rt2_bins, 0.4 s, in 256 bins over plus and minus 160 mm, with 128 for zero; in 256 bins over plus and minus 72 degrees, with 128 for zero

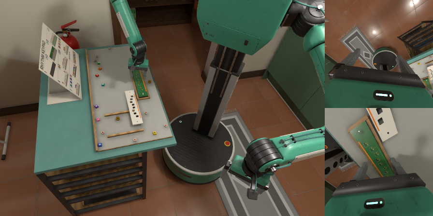R 181 -453 83, 1 -1 -100, 43 -90 1, 71. L 630 246 303, 0 0 -100, 0 -100 0, 110. Base. Camera 1039 115 1063, -57 -26 -78, -48 87 6

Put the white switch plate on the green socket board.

0 159 141 129 131 127 62 90 128 128 128 128 128 128 0 128 128 128
